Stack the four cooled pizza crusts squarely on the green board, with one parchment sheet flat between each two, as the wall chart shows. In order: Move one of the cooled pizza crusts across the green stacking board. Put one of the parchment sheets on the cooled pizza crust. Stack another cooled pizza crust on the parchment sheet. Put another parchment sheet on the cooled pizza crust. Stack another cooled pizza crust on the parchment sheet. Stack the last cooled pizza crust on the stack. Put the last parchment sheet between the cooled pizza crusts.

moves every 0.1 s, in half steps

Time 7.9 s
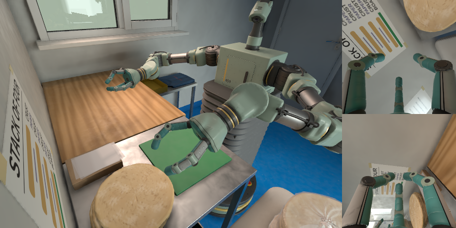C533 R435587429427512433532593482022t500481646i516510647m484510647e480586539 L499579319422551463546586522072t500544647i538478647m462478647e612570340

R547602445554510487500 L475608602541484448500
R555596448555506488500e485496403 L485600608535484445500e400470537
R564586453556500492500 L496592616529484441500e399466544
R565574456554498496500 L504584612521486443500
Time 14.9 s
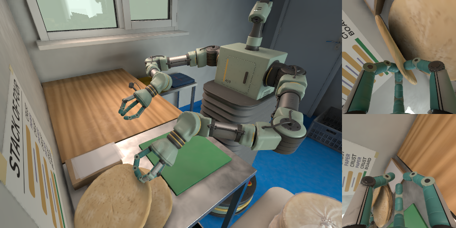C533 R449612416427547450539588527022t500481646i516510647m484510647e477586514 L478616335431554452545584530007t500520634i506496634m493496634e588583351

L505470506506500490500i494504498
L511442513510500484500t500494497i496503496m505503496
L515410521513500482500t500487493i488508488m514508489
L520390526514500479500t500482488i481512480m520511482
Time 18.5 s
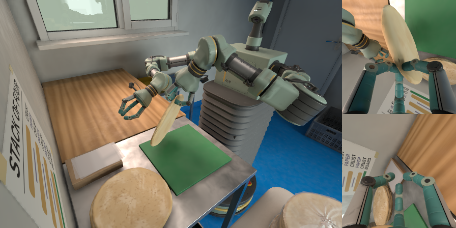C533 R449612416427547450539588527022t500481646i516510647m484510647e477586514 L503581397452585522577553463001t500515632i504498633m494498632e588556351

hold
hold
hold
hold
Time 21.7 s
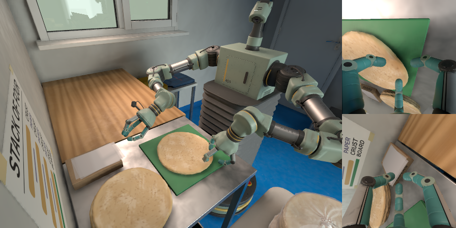C533 R455627396429546447537589528022t500481646i516510647m484510647e481595497 L547637375466593516584538460060t500536631i534480632m466481632e631587340

R512534470500496500500 L505508502t500498500i496503500m504503500
R507522479 L481506512i493504501
L467504519t500497501
L465498520
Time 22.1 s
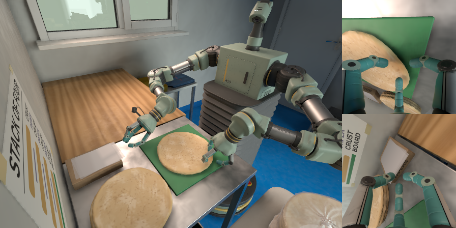C533 R456631392430547446537588529022t500481646i516510647m484510647e483598493 L544639377466593516584537460049t500533632i528484632m471484632e630588340

L470496517
L483496511
L494494505t500501503i502499504m498498504
L503482501t500502503
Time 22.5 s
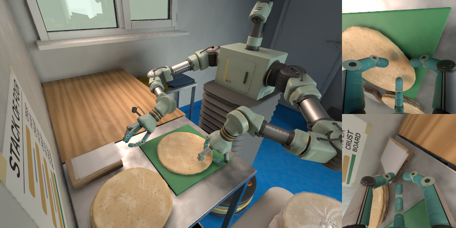C533 R457631393430547445537588529022t500481646i516510647m484510647e483598493 L541638378466593516584537460051t500534634i529483634m471483634e625589340

L509466500500498500500t500503504i504498505m497498505
L509438500498486501500t500508508i506496508m494497508
L504420498499472503500t500503504i503498503m498499503
L479430484499462503500t500507508i506497508m494497508
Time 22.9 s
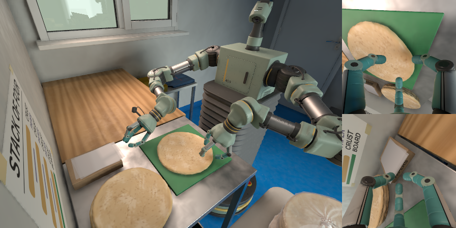C533 R457631393430547446537588529022t500481646i516510647m484510647e483598493 L542628377464593512587538468063t500539641i534480641m466480641e626583339

L450456467502456504500i504498505
L428478455501454502500
L421484450499454503500
L421484450497454504500
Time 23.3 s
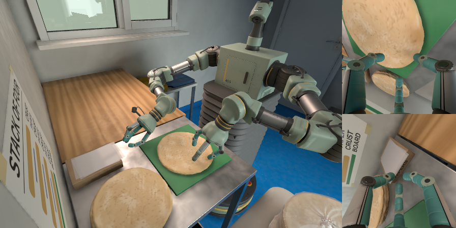C533 R456632393430547446537588529022t500481646i516510647m484510647e483598493 L530624369461592502592539493072t500544646i538478646m462478646e618579340

L423484449498456505500
L424484451498454505500e434496515
L424484451500456504500e431498519
L425492453499456503500
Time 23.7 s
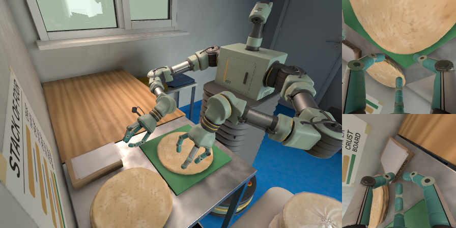C533 R457631393430547446537588529022t500481646i516510647m484510647e483598493 L516622360460591491590541518072t500544646i538478646m462478646e607577342

L428496453499458503500
L430504454497458504500
L433506455498460505500
L433506455498460505500
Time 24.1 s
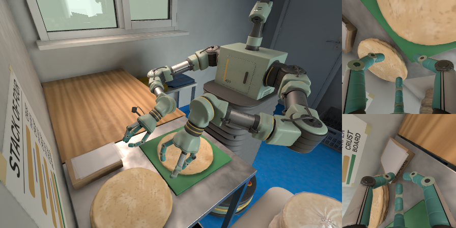C533 R456631393430547446537588529022t500481646i516510647m484510647e483598493 L504623351462591481582542539072t500544646i538478646m462478646e596577346

L436506458498462505500
L455502473499474503500
L478500487498486501500
L496496497498496501500
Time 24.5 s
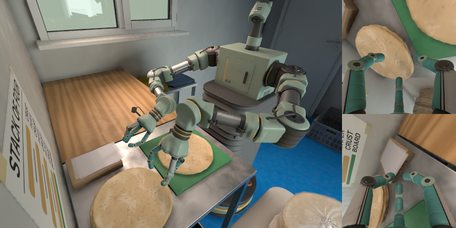C533 R456631393430547445537588529022t500481646i516510647m484510647e483598493 L496624346464590475574543551072t500544646i538478646m462478646e587576351

hold
hold
R486508485500498500500 L498518501503500496500
R470518470 L495536498504500494500
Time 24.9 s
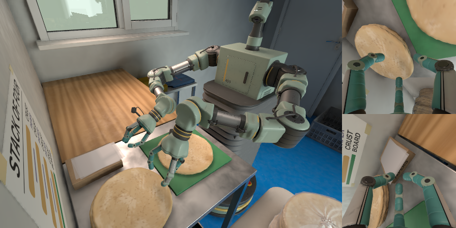C533 R455632391431547445537588529022t500481646i516510647m484510647e483598493 L496625346465590475575543551072t500544646i538478646m462478646e587577351

R469524469500496500500 L492544497
R478522478 L489532492
R483514484 L482516487
R484504486t500504500i497498500m503498500 L470502481499500503500
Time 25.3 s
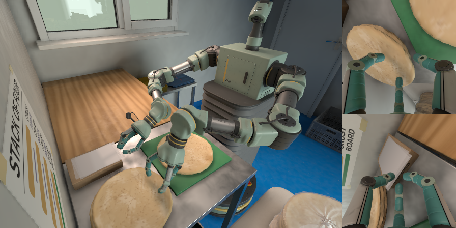C533 R450636387431547444536588529022t500481646i516510647m484510647e484598490 L493631344467591476575541551072t500544646i538478646m462478646e584580353

R488498490t500505500i496497500m504497500 L467496479498500505500
R494496496t500505500 L467494479
Rt500505500i496497500m504497500 L470494479496500504500
Rt500501500i499499500m501499500 L470494479496500504500
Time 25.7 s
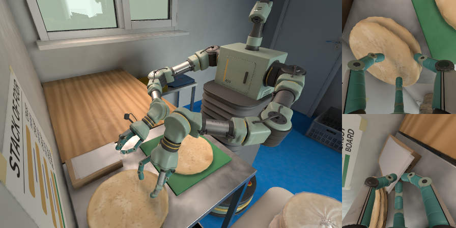C533 R449636386431547444536588529010t500487647i512507647m488507647e484598488 L487631340465590475574543551073t500545646i538478646m462478646e579581356

Rt500504498i494497497m506497497 L470496479496500504500
Rt500502500i497499500m503499500 L470496479496500506500
Rt500503499i496498498m504498498 L470496479t500498501
Rt500503499i497498498m503498498 L472494480496500506500
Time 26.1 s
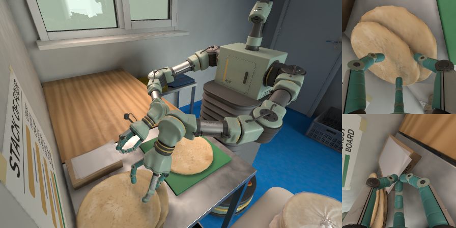C533 R449636386431547444536588529004t500490646i508505645m492505645e484598488 L481630336462589474573546550073t500545647i538478646m462478646e575581360

Rt500503499i496498498m504498498 L483488488489500514500
R503496501t500503499 L496482497483500524500
R504488503 L505476502477500534500t500496499
R506476504 L506474504474500538500
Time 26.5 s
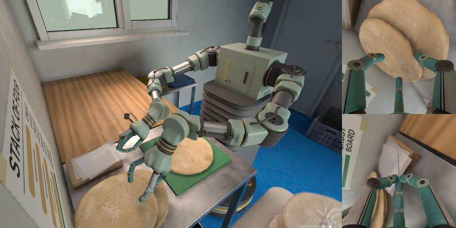C533 R449636386431547444536588529001t500490646i507505645m494504645e484598488 L480627334451580466566560545075t500548647i538478646m462478646e578582357

R504456503 L504476503473500540500t500493499
R499436498m502498499 L502476504473500540500
R490416494 L504476503473500540500t500492499
R485400487 L504476503473500540500t500492499
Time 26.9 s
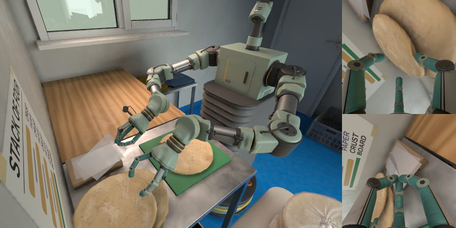C533 R449624385431547444536589529001t500490646i507505645m494504645e483593488 L480623335435561455550579534074t500547647i538478646m462478646e587588352

R482392487 L504476503473500540500t500491499e534542492
R484388486500498500500 L501478502474500538500
R494388496500488500500 L500478500477502534500t500492500
R504388509500474500500 L497482499480502528500
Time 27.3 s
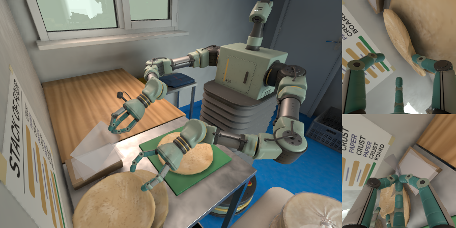C533 R447605383433547442535589531001t500490646i507505645m494504645e481581487 L481619335424540448533592522069t500540646i538478646m462478646e593594351

R513388521500464500500 L494486496486500521500t500497501
R514392524500462500500 L489494492t500498496i496502495m504502495
R511424517500472500500 L484500490498500505500t500500494i495503494m505503494
L484502486500500500500t500500494i492504490m508504490
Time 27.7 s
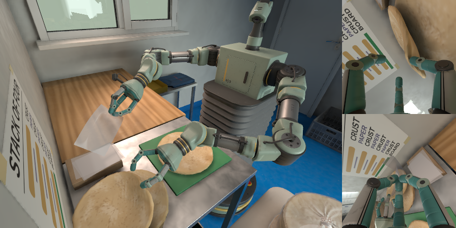C533 R449589386446546430528589537001t500490646i507505645m494504645e478570497 L479618335422534447528594519059t500534640i534481641m466481641e594597351

R503490501 L487504488503500496500t500500494i496502494m504502494
L495504494505500493500t500497495i494504493m506503493
L498504496506500490500t500494496i496502495
L499502498508498489500i493504497m507504497
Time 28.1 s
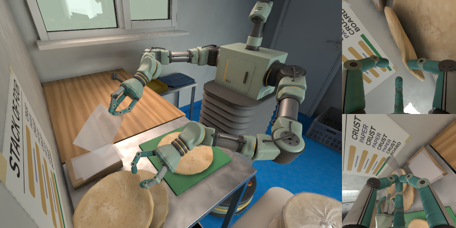C533 R449589386447547429528588537001t500490646i507505645m494504645e477569498 L478619333424539448533592522044t500528631i527484633m473484634e592595351

L500502500509498487500t500496501i491505499m509505499
L502502504512500483500t500498502i489506500m509505499
L505502502513500482500t500497502i490506500m511506500
L506500504513500482500t500504501i495503499m505503499
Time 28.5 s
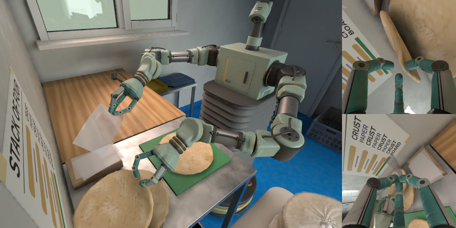C533 R449589386447547429528589537001t500490646i507505645m494504645e477569498 L478620334429550451541587528025t500524632i516491633m483490633e591591351

L505498502t500496501i495503499m505503499e487474500
L502494504t500497501i495503499m505503499e489482501
L503494501501500497500
Lt500496501i496502500m504502500
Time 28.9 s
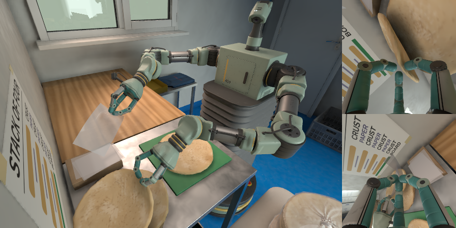C533 R449589386447547429528589537001t500490646i507505645m494504645e477569498 L479619334431554453545584530016t500521632i511493632m488493632e589588351

L502496499t500496501i496502500m504502500
Lt500496500i496502500m504502500
Lt500496500i496502500m504503500
Lt500496501i496503500m504503500
Lt500501501i496503500m504503500
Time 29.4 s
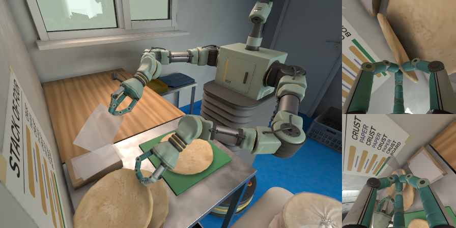C533 R449589386447547429528589537001t500490646i507505645m494504645e477569498 L479619334431554453545584530007t500517632i507495633m492495633e589587351

R508498503500498500500 L503494501i495503499m505503499
R537498515500488500500 L504472504505500493500i495503499m505504499
R569498530500474500500 L509444509511498486500i494503499m506503499
R593498543500464500500 L512412519514498479500m506503499
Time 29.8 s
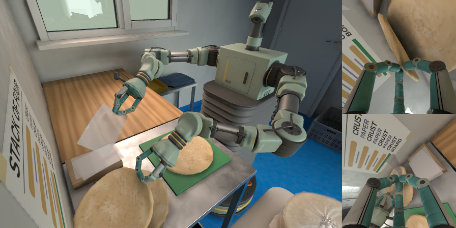C533 R454589388451547426526588539001t500490646i507505645m494504645e477569501 L479616335433558454548581532005t500520633i505498634m494497635e589584351

R601496546500460500500 L515392526514500479500t500491496i490505492m510505492
R604496547500460500500i497498499 L519382529514500479500t500485491i482509482m518509482
R605496544500460500500 L521380528513500480500t500482488i476511474m524512474
R604498542500458500500 L521384528513500480500t500497502i495499499m506499499
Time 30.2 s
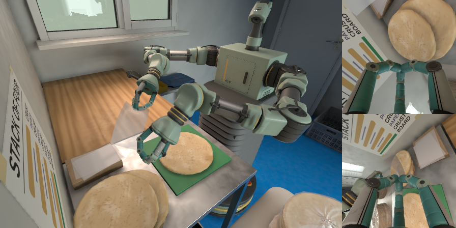C533 R472589395469546417515589544001t500490646i507505645m494504645e476569513 L482597339441569459557572539000t500512630i505501632m495501633e586570351

R604498542502458499500t500503499 L521394528513500480500i499497500m502497500
R602498543502458499500i497498498 L515416521512500483500t500497502
R602496543501460497500 L513440516508500489500t500495500
R602498543499460498500 L510456511507500492500t500495500
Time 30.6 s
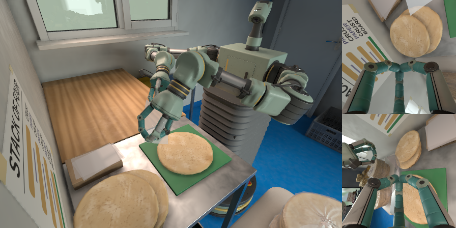C533 R490589403491547412505588547001t500491646i507505645m494504645e476568521 L485582343448577464564563543000t500510633i506497634m494497635e582557354

R602500534500462500500i498498499 L509464509505500493500t500495500
R595512497500472500500t500502499m501499500 L505474506t500498498i494503496m506503495
R588524456i499499499 L504486503t500498498
R582536423
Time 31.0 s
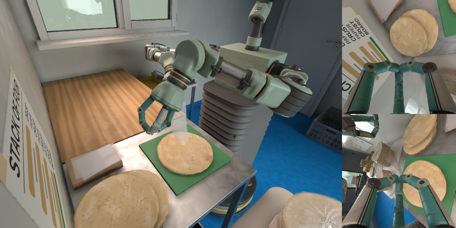C533 R507591404507547412496589546001t500490646i507505645m494504645e476569520 L486578344451580466566560545000t500508633i506497634m494497635e581554356

R576540420m500499500 L504498498
R554550451t500501500i499499500m499500500 Li495503496m505503496
R527562491
R506572521 Li496503496
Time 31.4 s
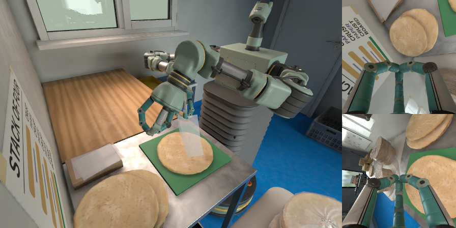C533 R517600393507547412496588547002t500490646i507505646m493504645e476577506 L486578344451580466566560545000t500508633i506497634m494497634e581553356

R499574534i500499500
R499572538503500501500
R498566541507500501500
R499562543510500502500
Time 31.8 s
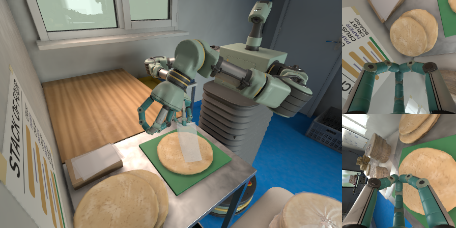C533 R516612400507548413496588548002t500490646i508504646m492504645e477587512 L486578344451580466566560545000t500508633i506497634m494497634e581553356

R499560543512500501500m500500501 Lt500498499m504503496
R500556536514500502500
R500554527516500501500 Li496503497
R501552520516500501500
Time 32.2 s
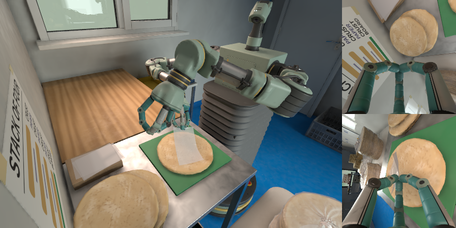C533 R516623406506555417496584555002t500490647i508504646m492505647e478589516 L486578344451580466566560545000t500508633i506497634m493497634e581553356

R501552515514500502500
R501550515514500502500 Li497503497
R501548515514500502500t500501500i500500501 Lt500499499
R502532513512500501500t500499500i502501501m499501500
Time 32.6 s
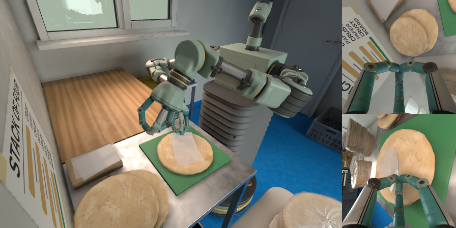C533 R515633409506562422495579562002t500490647i508505646m492505647e478591516 L486578344451580466566560545000t500508633i506497634m494497634e581553356

Rt500496500i504502500m496502500
Rt500494500i506503500m494503500 Lt500498499i497502497m504502497
hold
Rt500497500
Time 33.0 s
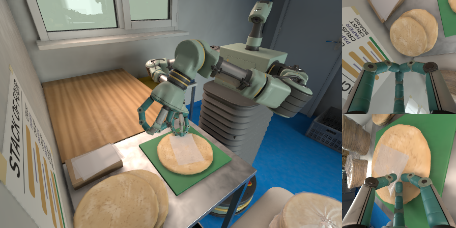C533 R515635410506564424495577564013t500485647i512507646m488507646e478591516 L486578344451580466566560545000t500509632i506497633m494497634e581553356

R503496501t500497500i503502500m497502500
R503494501t500495500i504502500m496503500 Lm503503497
R501492502t500496500
R502492504
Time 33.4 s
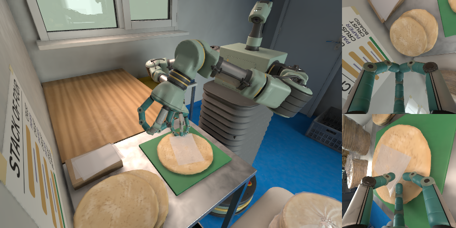C533 R515635410506564424495577564021t500481647i516509646m484510646e478590516 L486578344451580466566560545000t500509632i506497633m493497634e581553356

R501492506i501501500 Lm503502497
R501490524
R500480540t500501500i499500500m501499500
R499456552
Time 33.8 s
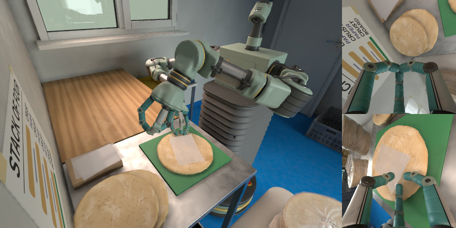C533 R515633413506564424495577564023t500480647i517510646m483510647e478589519 L486578344451580466566560545000t500509632i506497633m493497634e581553356

R494432546500502500500
R469434527496514502500
R441452507495528503500
R421470495493536504500
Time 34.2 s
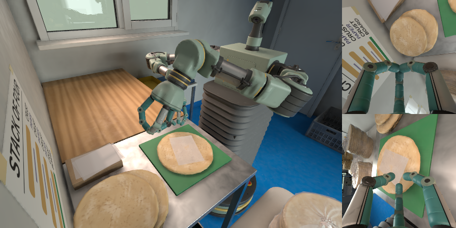C533 R510623419500563422499578563021t500481647i516509646m484509646e477582526 L486578344451580466566560545000t500509632i506497633m493497634e581553356

R411476488493540504500
R411476488491542504500e502512499
R413476487491542504500e501514493
R414474489491542504500
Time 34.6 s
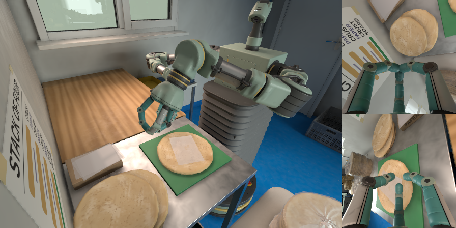C533 R494619417480559422512581558021t500481647i516509646m484509646e477583527 L486578344451580466566560545000t500509632i506497633m493497634e581553356

R413476487491542504500
R413488487491542504500
R413500487491542504500
R413508487493542504500
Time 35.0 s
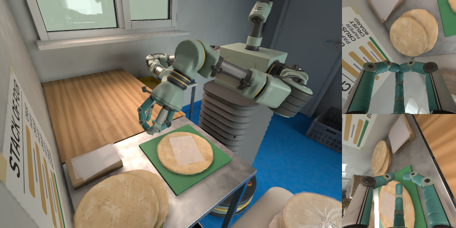C533 R477617415459554427524584549021t500481647i516509646m484509646e477585524 L486578344451580466566560545000t500509632i506497633m493497634e581553356

R413510487493542504500
R411510487491542504500
R412512486491542504500
R411510487491542504500
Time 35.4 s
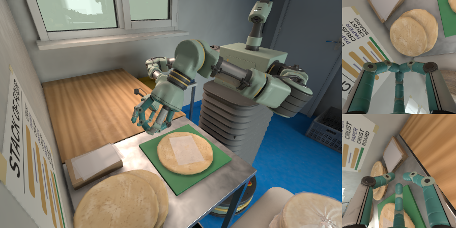C533 R461619413441550437533587537021t500481647i516509646m484509646e478589518 L486578344451580466566560545000t500509632i506497633m493497634e581553356

R419510489493540504500
R445506492496528504500
R474500497497514504500
R496498500
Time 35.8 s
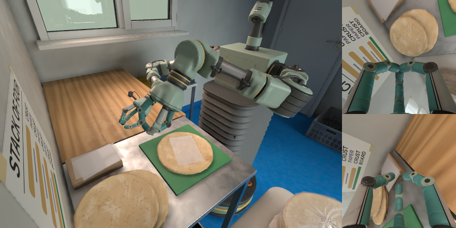C533 R449621411429547447538588528021t500481647i516509646m484509646e478593512 L486578344451580466566560545000t500509632i506497633m493497634e581553356

hold
hold
L502530495503500496500t500499499
L501562488505500493500t500506504i505498503m495498503
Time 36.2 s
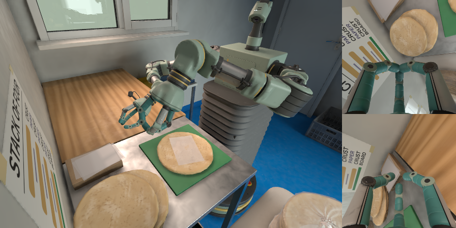C533 R449621411429547447538588528021t500481647i516509646m484509646e478593512 L486578344451580466566560545000t500509632i506497633m493497634e581554356

L500588487508500489500t500522512i521488511m479488510
L500588487506500490500t500533514i532482513m468482513
L502586490506500490500t500528509i529483510m472483510
L502584490504500491500
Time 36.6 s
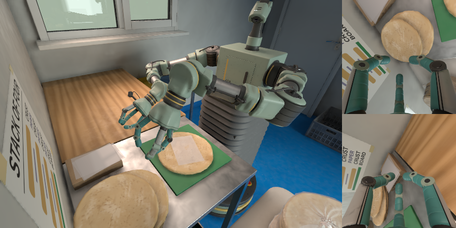C533 R449621411429547447538588528021t500481647i516509646m484509646e479593512 L485594341456584469570554547059t500538646i533483646m467483646e580562355

L503584492507500492500i507495501
L502584490505500493500m498498500e487538506
L502582490505500493500t500502500i500499500e486538507
L500580491504500494500
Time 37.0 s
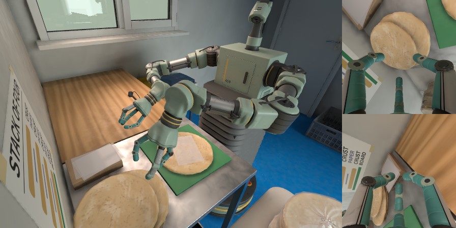C533 R449621411429547447537588528021t500481647i516509646m484509646e478593512 L485609340460588472572548549073t500543646i539478647m461478647e579568356

L502580495505500493500m501500500
L502574495504500494500i499500500
L503552496
hold
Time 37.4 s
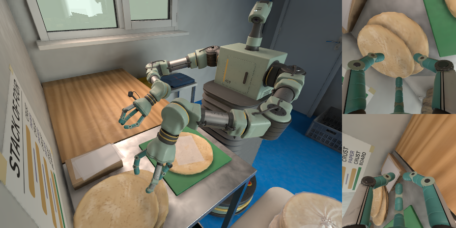C533 R449621411429547447537588528021t500481647i516509647m484509646e478593512 L485623338464590475574544550073t500544646i539478647m461478647e577575357

hold
hold
hold
hold
L498516496503500496500
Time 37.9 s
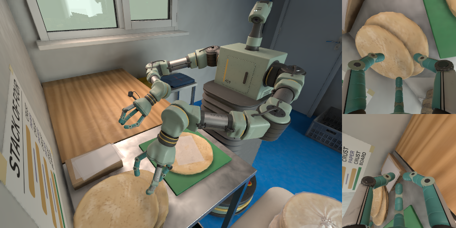C533 R449621411429547447537588528021t500481647i516509646m484509646e478593512 L485624338464590474574544550073t500544646i538478647m461478647e577576357

L494534492506500495500
L491542491
L491532491
L486514489496500502500
